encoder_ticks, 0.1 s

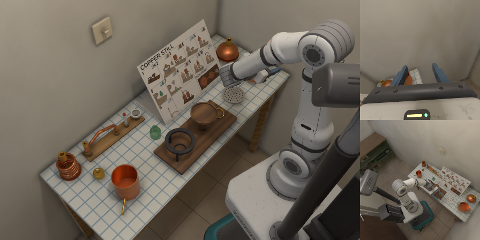R joints -11 5 139 -76 77 -26, 401 -146 373, 12 -94 -33, -98 -7 -18, 66. Torso joints 501. Base. Camera -214 616 1258, 51 -31 -80, -52 -85 0
1919,2107,3635,1186,2920,1756,66,501,0,0,2048

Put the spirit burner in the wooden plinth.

1841,2136,3582,1303,2932,1757,66,501,0,0,2048
